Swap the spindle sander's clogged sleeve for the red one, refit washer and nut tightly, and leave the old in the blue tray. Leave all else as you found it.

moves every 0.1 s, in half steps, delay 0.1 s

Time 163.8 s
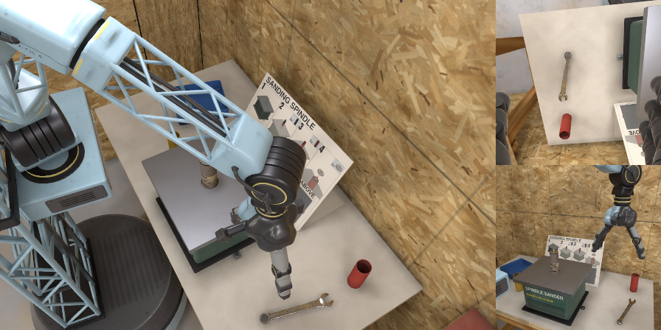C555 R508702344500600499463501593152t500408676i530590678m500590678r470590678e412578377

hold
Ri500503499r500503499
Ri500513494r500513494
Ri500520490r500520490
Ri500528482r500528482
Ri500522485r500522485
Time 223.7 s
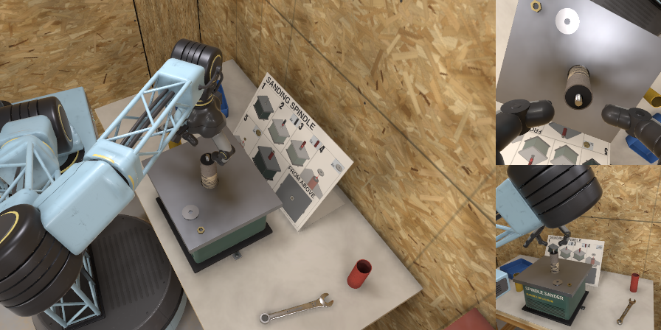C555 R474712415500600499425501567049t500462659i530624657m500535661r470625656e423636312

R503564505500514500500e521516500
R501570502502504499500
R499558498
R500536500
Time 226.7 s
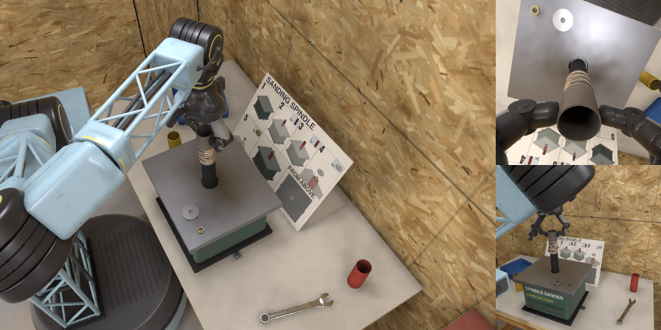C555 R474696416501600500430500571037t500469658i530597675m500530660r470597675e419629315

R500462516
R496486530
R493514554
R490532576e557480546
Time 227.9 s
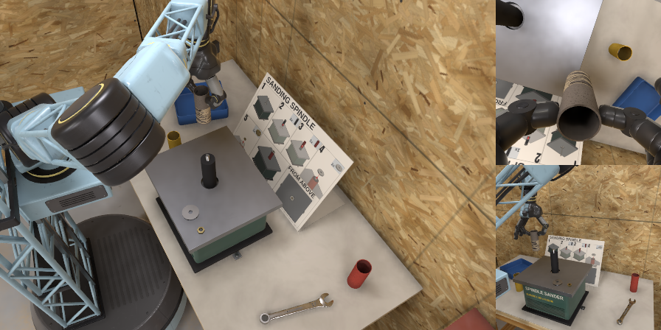C555 R469711464500600499430501571037t500469658i530594677m500530660r470594677e453614354

R488542594e558496593
R488542594e554500598
R487542592e539488604
R488542591e532490603
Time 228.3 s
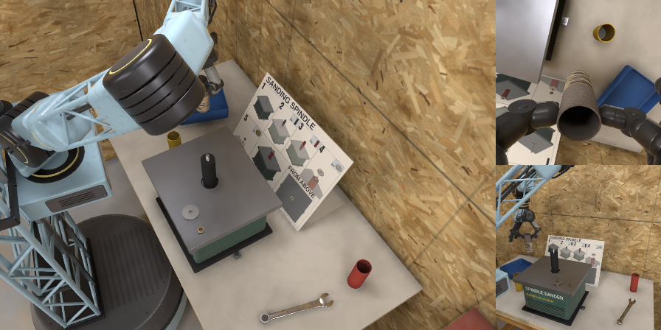C555 R466720484500600499430501571037t500469658i530594677m500530660r470594677e465612376

R488540591e537506601
R489540593e541518599
R488542594e540524601
R485544597e536528603
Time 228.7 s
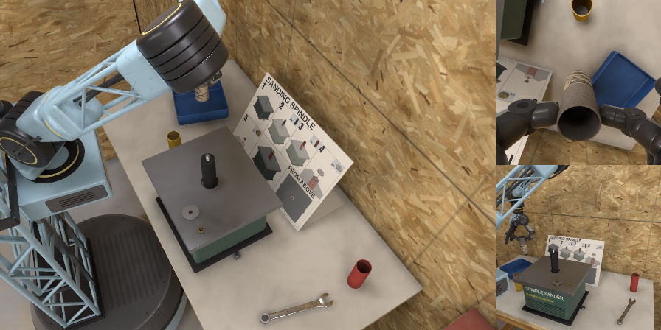C555 R464729504500600499430501571037t500469658i530594677m500530660r470594677e474615399

R485546597e532534603
R487546596e527538604
R487550592e516528603
R490560581e509526595
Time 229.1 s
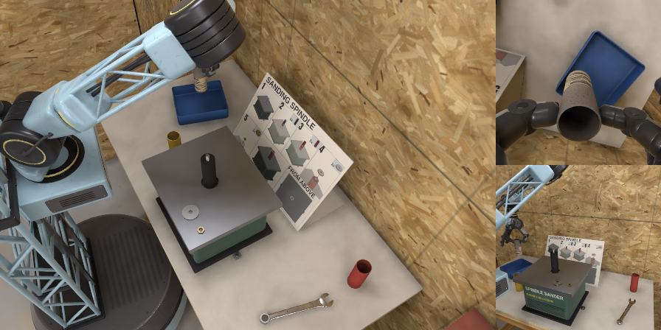C555 R461739525500600499430501571037t500469658i530594677m500530660r470594677e480622422

R493570566e513538582
R496580543e519548563
R497576524e517544543
R499558510e512532525
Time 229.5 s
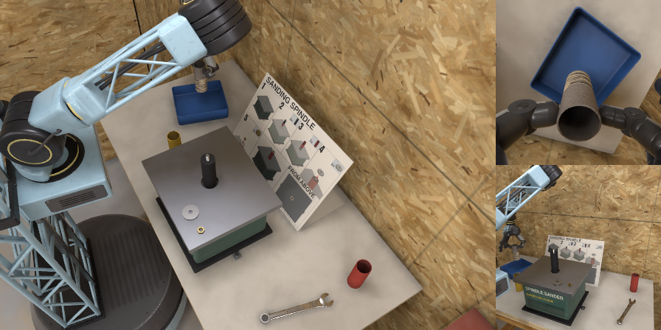C555 R460755535500600499430501571037t500469658i530595677m500530660r470594677e483631437

R499534503e508518510
R500514500
hold
hold
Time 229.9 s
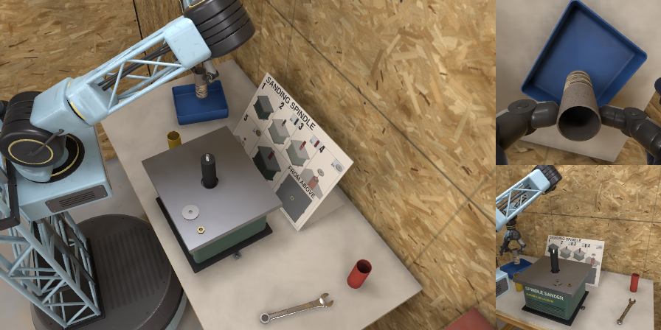C555 R460760536500600500430500571037t500469658i530594677m500530660r470594677e484633438

R502516499
R500536500
R500552500
R500554500e511532517
